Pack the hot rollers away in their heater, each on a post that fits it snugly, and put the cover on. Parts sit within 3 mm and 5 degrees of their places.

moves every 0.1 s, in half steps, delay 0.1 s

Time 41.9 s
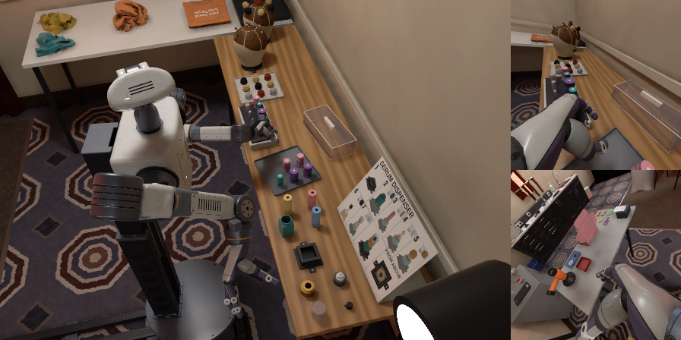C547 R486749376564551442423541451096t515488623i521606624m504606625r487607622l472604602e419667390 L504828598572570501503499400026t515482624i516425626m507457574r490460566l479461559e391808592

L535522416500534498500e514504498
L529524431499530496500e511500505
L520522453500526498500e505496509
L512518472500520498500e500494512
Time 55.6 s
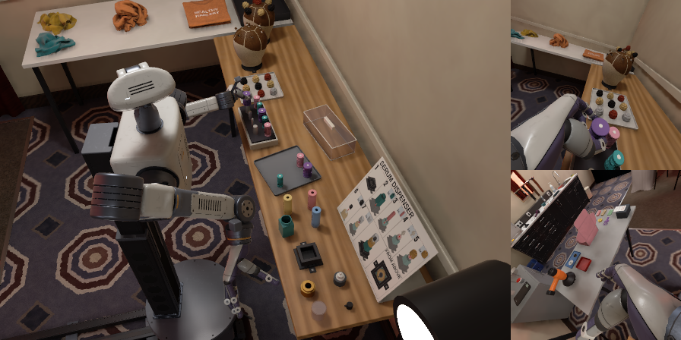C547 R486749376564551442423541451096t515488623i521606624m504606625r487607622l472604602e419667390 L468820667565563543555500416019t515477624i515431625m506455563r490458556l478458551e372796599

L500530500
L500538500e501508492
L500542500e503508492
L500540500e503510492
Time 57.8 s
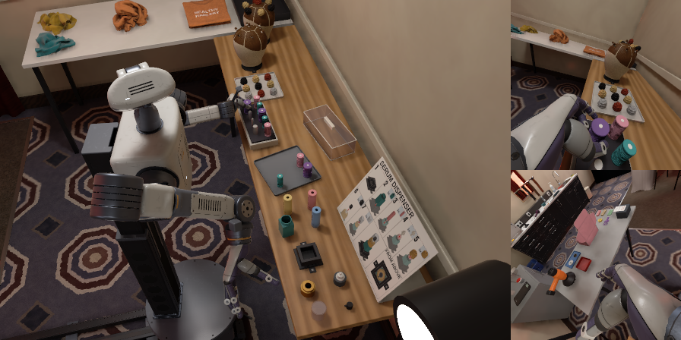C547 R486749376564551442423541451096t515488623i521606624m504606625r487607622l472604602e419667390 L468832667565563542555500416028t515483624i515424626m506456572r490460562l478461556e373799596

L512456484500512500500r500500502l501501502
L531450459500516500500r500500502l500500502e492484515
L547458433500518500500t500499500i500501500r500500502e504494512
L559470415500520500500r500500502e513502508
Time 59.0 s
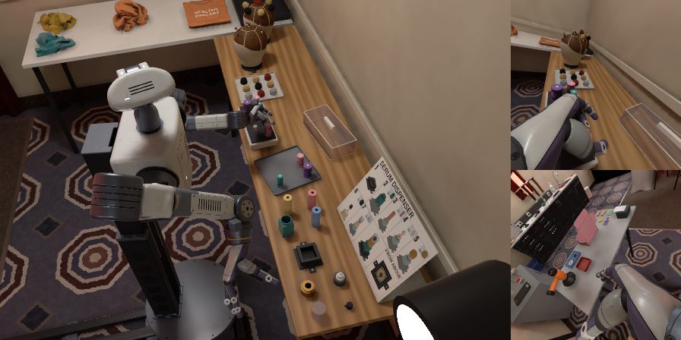C547 R486749376564551442423541451096t515488623i521606624m504606625r487607622l472604602e419667390 L500822622577563510513501401026t515482624i515425626m506457574r490460566l479461559e385802599

L568516406498528500500e550520495
L568520406498526500500e553522489
L568522408500526500500e554524482
L566526408500524500500e554524478
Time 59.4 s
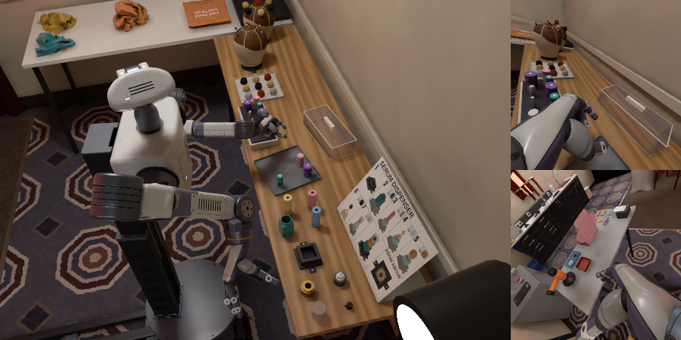C547 R486749376564551442423541451096t515488623i521606624m504606625r487607622l472604602e419667390 L514826603578563496495500400026t515482624i515425626m506457574r490460566l479461559e395807597

L559528417500522500500
L549530431500520500500
L536530451500518500500
L522528469498516500500
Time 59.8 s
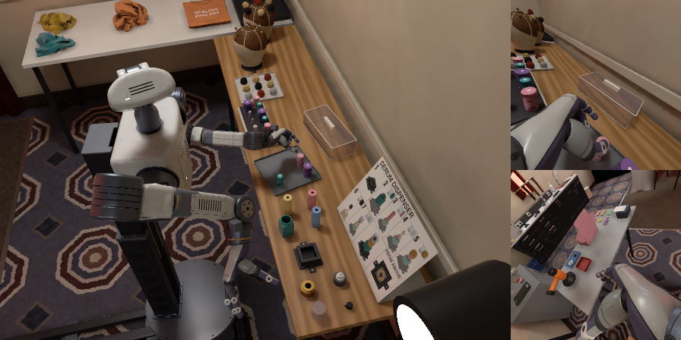C547 R486749376564551442423541451096t515488623i521606624m504606625r487607622l472604602e419667390 L525832588576563485481501402026t515482624i515425626m506457574r490460566l479461559e403811592

L512520486498512500500
L503510495
hold
hold
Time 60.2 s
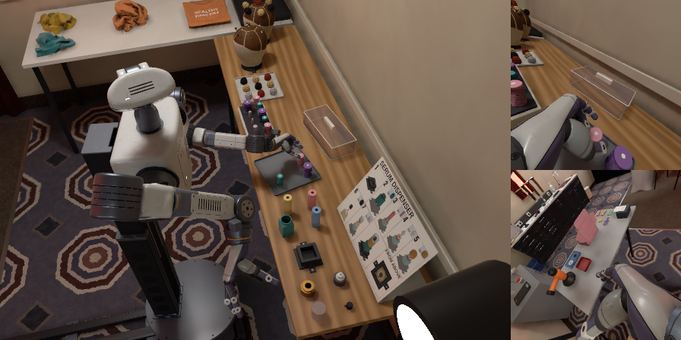C547 R486749376564551442423541451096t515488623i521606624m504606625r487607622l472604602e419667390 L526834586575563481476500403026t515482624i515425626m506457574r490460566l479461559e404810593

hold
L502510502502498498500
L503522504e499502496
L502532502
L500534502t500494500i500506500
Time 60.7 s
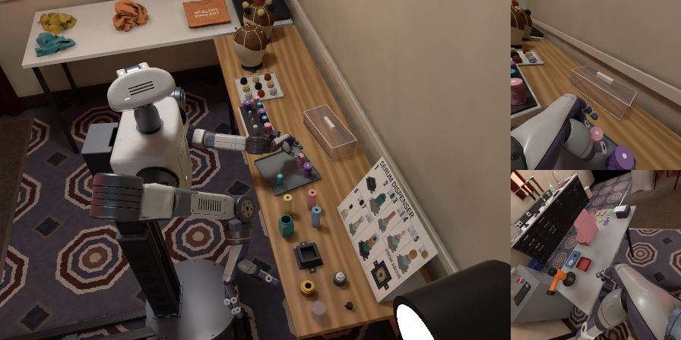C547 R486749376564551442423541451096t515488623i521606624m504606625r487607622l472604602e419667390 L526837586576562482476501403026t515482624i515425626m506457574r490460566l479461559e404811592

L500532498t500498500i500502500
L500526500t500494499i500507499m500500499r500500499
L500514498t500496500i500506500m500499500r500500501
Li500505500
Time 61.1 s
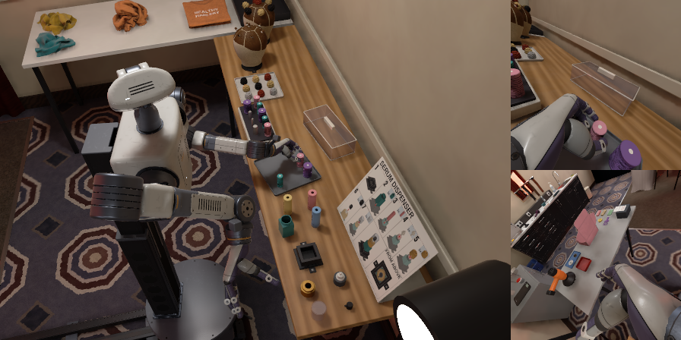C547 R486749376564551442423541451096t515488623i521606624m504606625r487607622l472604602e419667390 L526843586576562482476501403019t515477624i515430625m506457574r490460565l479461559e403812590

L500500500t500497500i500504500m500500501r500500501
Lt500499500i500502500
Lt501494499i501507499m500500499r500500498
Lt501489498i502512497m500500497r500500497l501499498
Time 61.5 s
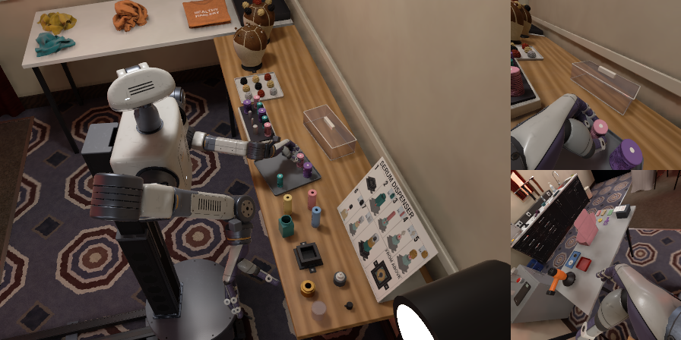C547 R486749376564551442423541451096t515488623i521606624m504606625r487607622l472604602e419667390 L526843586576562482476501403016t515475624i515433626m507456574r490460566l479461559e403812590

Lt501486497i502514496r500500497
L500490500500498500500m500500497r500500497l501500497
L498472500500492500500t501485496i501514496m500500497r500500497l500500498
L493448507500486500500m500500497r500500497l500500498e504500497
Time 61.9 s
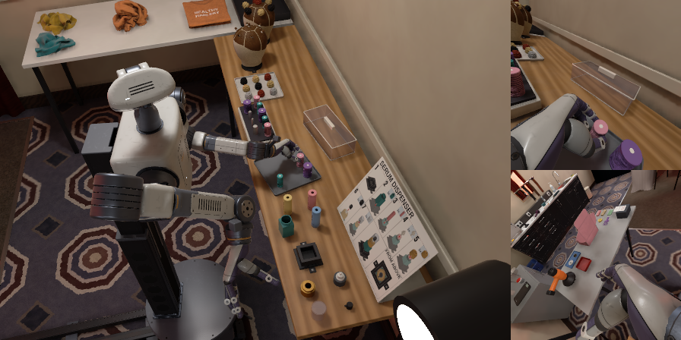C547 R486749376564551442423541451096t515488623i521606624m504606625r487607622l472604602e419667390 L526841586577562483478501402014t515475624i516435625m507456570r490460562l479461556e403812589

L483430521500482500500m500500497r500500497l500500498e499496506
L469424539500480500500e488492514
L453428557500478500500m500500497r500499497l500499498e474490518
L441436571500476500500e464486519
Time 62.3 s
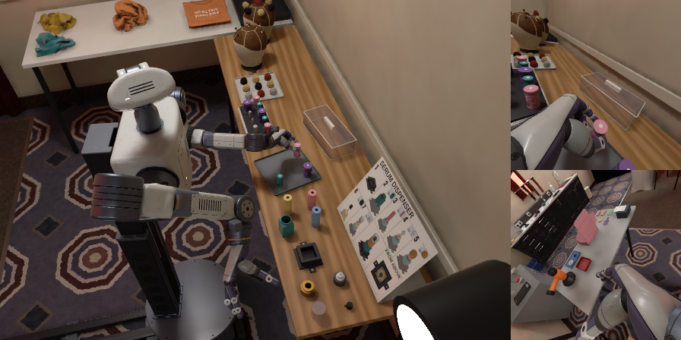C547 R486749376564551442423541451096t515488623i521606624m504606625r487607622l472604602e419667390 L521827593578562494492501400014t515474624i515435625m507456567r490460559l479460554e401811591

L436446578500474500500m500500497r500499498l500499498e460486518
L433454582500470500500e460486516
L433462582500468500500m500499498r500499498l500499499e461486511
L433468582500468500500e461486507
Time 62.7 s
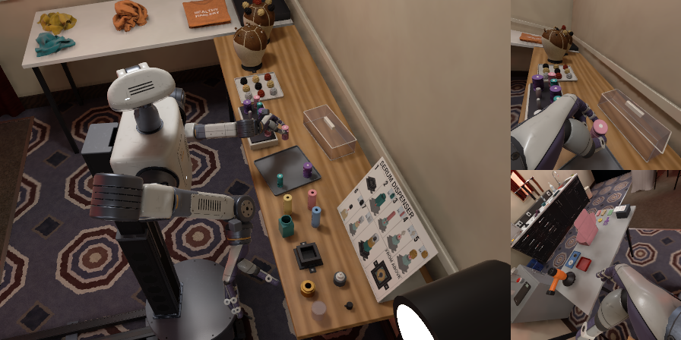C547 R486749376564551442423541451096t515488623i521606624m504606625r487607622l472604602e419667390 L507817610578562509511500401014t515474624i515434625m507456564r490459557l478459552e393808595

L433472584500470500500e462486505
L431478586500468500500r499498499l500499499e462488503
L431482586500468500500e464488503
L430488589500468500500e466488501
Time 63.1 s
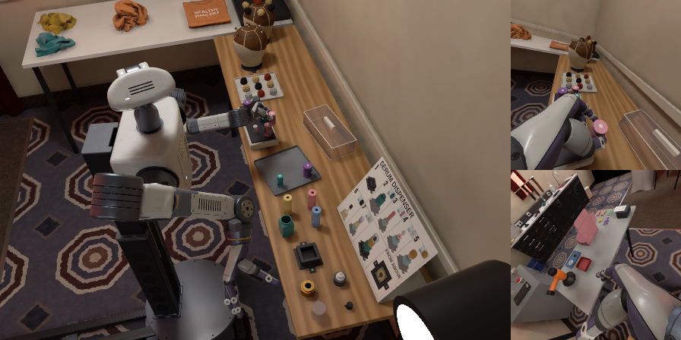C547 R486749376564551442423541451096t515488623i521606624m504606625r487607622l472604602e419667390 L493812627574562525532500405014t515474624i515434625m507455563r490457556l478458551e386805595

L430492589500470500500e465490499
L431500586500472500500e467490496
L433508582500474500500e471490494
L440518575500474500500e477494491
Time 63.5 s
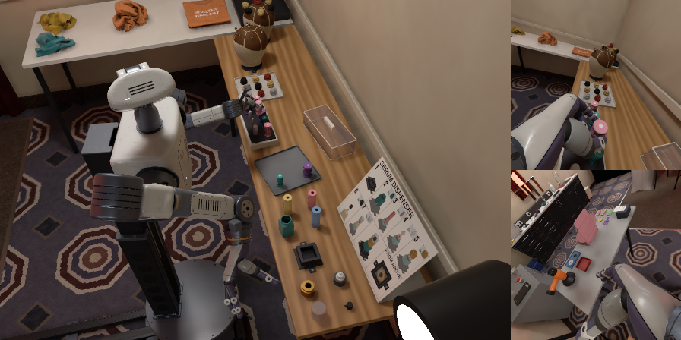C547 R486749376564551442423541451096t515488623i521606624m504606625r487607622l472604602e419667390 L479812645568562538549500413014t515474624i515434625m507455563r489457555l478458551e379803595

L450528561500476500500e486500488
L468532543500480500500
L481532523500484502500
L493524509500488502500
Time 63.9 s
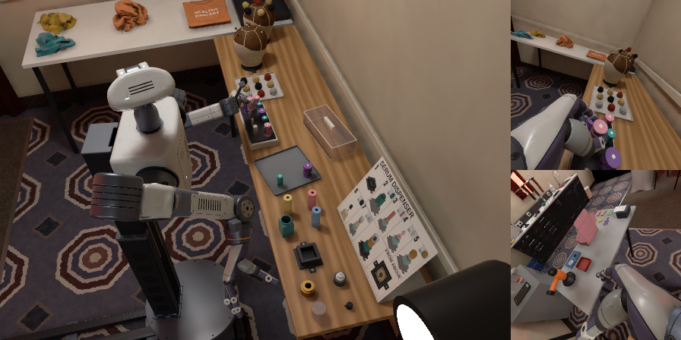C547 R486749376564551442423541451096t515488623i521606624m504606625r487607622l472604602e419667390 L471818654562562547561499420014t515474624i515434625m507455563r489457555l478458551e378803592

hold
hold
L500500498
hold
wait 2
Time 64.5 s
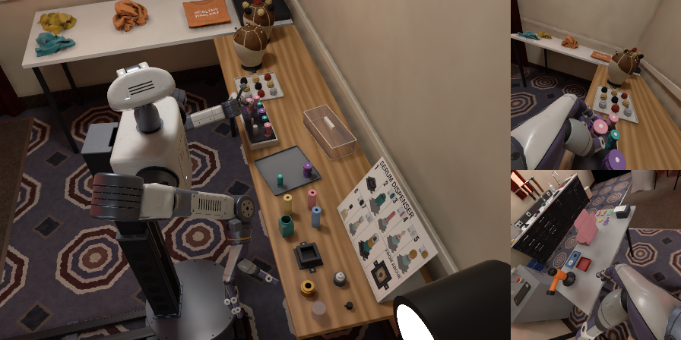C547 R486749376564551442423541451096t515488623i521606624m504606625r487607622l472604602e419667390 L471819654561563549563500422014t515474624i515434625m507455563r489457555l478458551e379804592

L500504500t500486497m500500499
L500508500
L500516500
L500520500
L500530500e497502494
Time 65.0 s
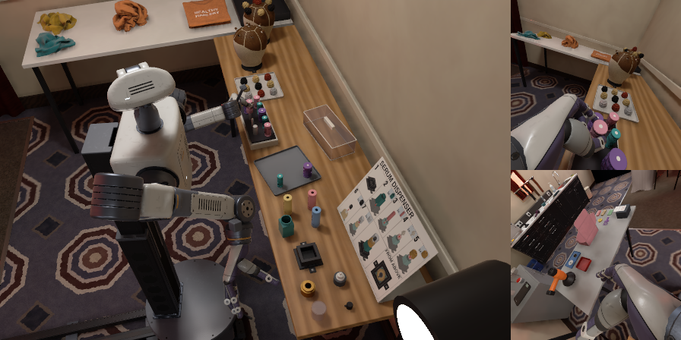C547 R486749376564551442423541451096t515488623i521606624m504606625r487607622l472604602e419667390 L471822654561563549563500422014t514474624i515435625m507455562r489457555l478458551e379805591

L500536500e497504494
L500540500e499504492
L500540500e501506490
L500532498e501504492
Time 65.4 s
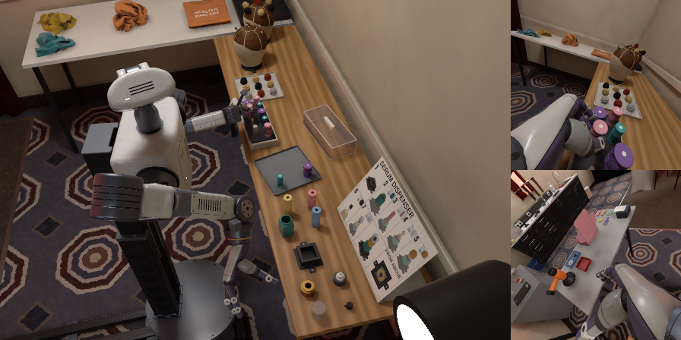C547 R486749376564551442423541451096t515488623i521606624m504606625r487607622l472604602e419667390 L471829654561563549563500422014t514474624i515435625m507455562r489457555l478458551e379806589

L500524498e501504494
Le500502498
L500504500
hold
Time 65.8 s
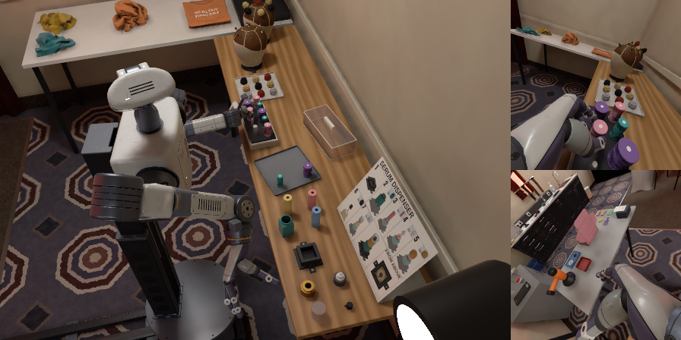C547 R486749376564551442423541451096t515488623i521606624m504606625r487607622l472604602e419667390 L471832654561563549563500422014t514474624i515435625m507455562r489457555l478458551e379806588

hold
Lt500492498i501507498
Lt499500500i500501500
Lt500502500i500498500
Lt500504500i500496500
Lt500505500i500493500m500501503r500501502l500501501
Lm500501507r501504504l501503503
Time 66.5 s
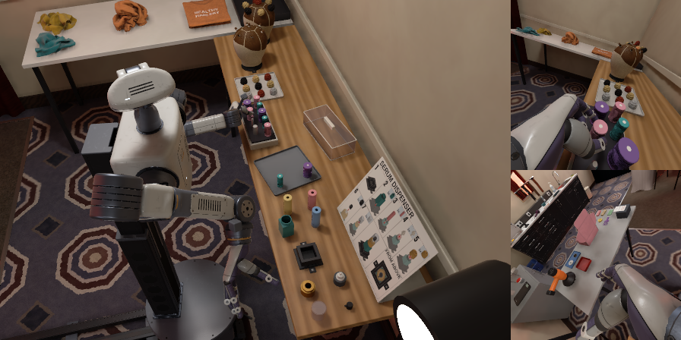C547 R486749376564551442423541451096t515488623i521606624m504606625r487607622l472604602e419667390 L471832654561563549563500422021t514478624i515430625m507456563r490457556l478458551e379806588

Lt501501500i500497500m500502507r500501505l501502506
Lm499501507r500501503l501501504
Lm499500505r500500506
L500498500l500500502
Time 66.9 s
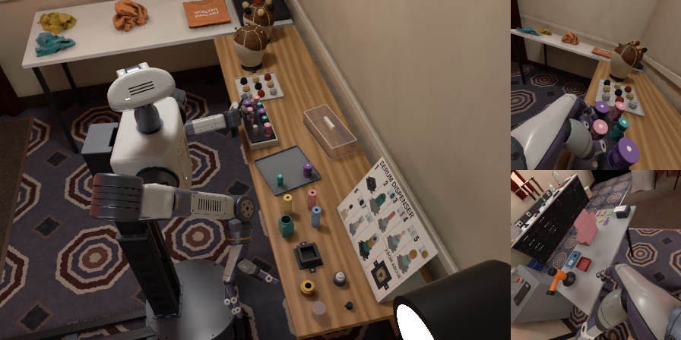C547 R486749376564551442423541451096t515488623i521606624m504606625r487607622l472604602e419667390 L471832654561563549563500422022t515479624i515427626m506457572r490459562l478460556e379806588

L500488500500502500500r500501504
L500470498500510500500i500501500m500499501r500500502
L505456481500516500500l500500502
L515452451500522500500e475482510
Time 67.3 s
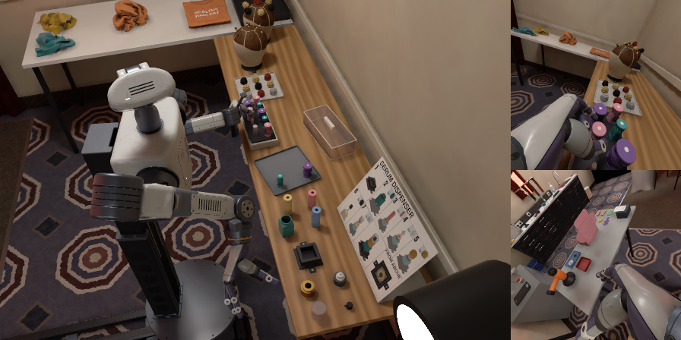C547 R486749376564551442423541451096t515488623i521606624m504606625r487607622l472604602e419667390 L472827653563563545558500419023t515479624i515427626m506457573r490460566l478460558e376804590

L525462420500526500500t500499500i500501500m500500501l501500501e478486501
L532474399500530500500e481492495
L535488392500530500500l501501501e484498490
L535496390500534498500e487498492
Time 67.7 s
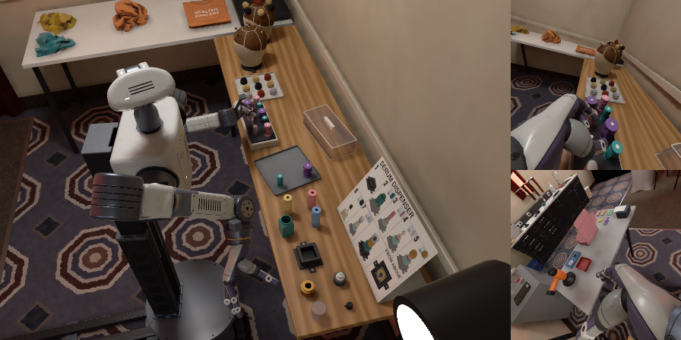C547 R486749376564551442423541451096t515488623i521606624m504606625r487607622l472604602e419667390 L478822635571563533542500409022t515479624i515427626m506457574r490460566l479461559e373803589

L535502390500536498500e487496494
L535508390500538500500e491498495
L537508390500540500500e496498499
L537512390500540500500e500500502
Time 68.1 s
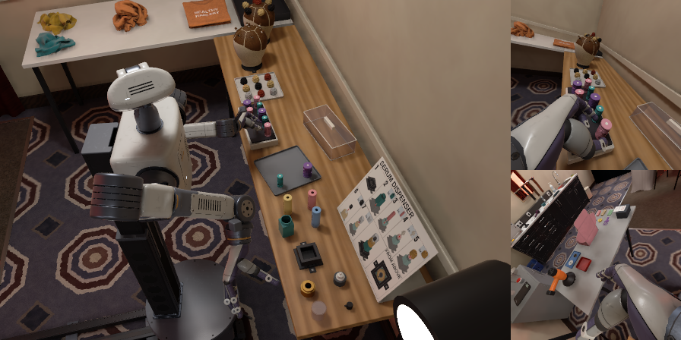C547 R486749376564551442423541451096t515488623i521606624m504606625r487607622l472604602e419667390 L485823612577563514518500402022t515479624i515427626m506457574r490460566l479461560e371803588

L537514390500540500500e507500505
L537516390500540500500e513504504
L537518390500540500500e519508503
L537520390500538500500e524514501
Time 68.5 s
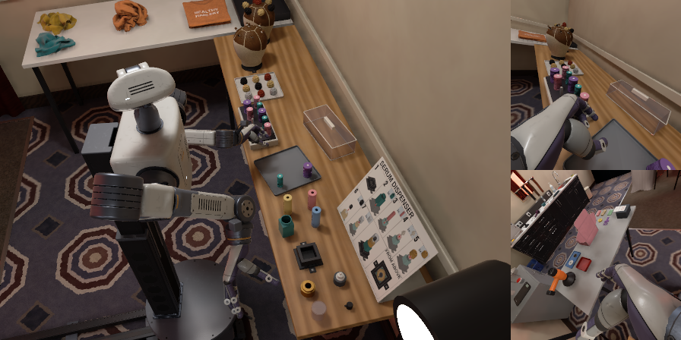C547 R486749376564551442423541451096t515488623i521606624m504606625r487607622l472604602e419667390 L493826589578563493491501400022t515479624i515427626m506457574r490460566l479461560e373804588

L537520392498536500500e530516496
L536522394498534500500e533518493
L533524405500532500500e533518493
L529524419500528500500e530514498
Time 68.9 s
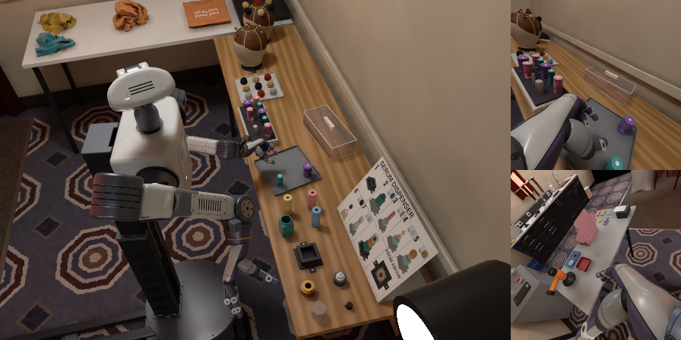C547 R486749376564551442423541451096t515488623i521606624m504606625r487607622l472604602e419667390 L500830568574563476468500405022t515479624i515427626m506457574r490460566l479461560e380807587

L522522440500524500500e525508505
L514518458498520500500
L507514477500516500500
L503508490
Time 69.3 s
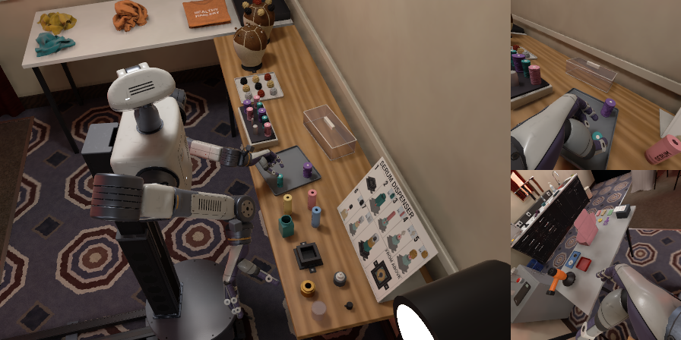C547 R486749376564551442423541451096t515488623i521606624m504606625r487607622l472604602e419667390 L503834558570563465455500411022t515479624i515427626m506457574r490460566l479461560e384808588

hold
hold
hold
L500508502
L498520500498500500500
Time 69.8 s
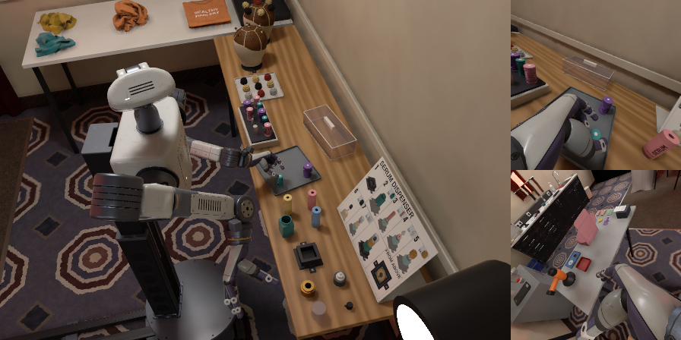C547 R486749376564551442423541451096t515488623i521606624m504606625r487607622l472604602e419667390 L504834558569563465454500411022t515479624i515427626m506457574r490460566l479461560e384808588

L498532500
L500534500t500494500i500507500
L500532500t500498500i500504500
L500526500t500493499i500507499m500500499r500500499l500500499e500500498
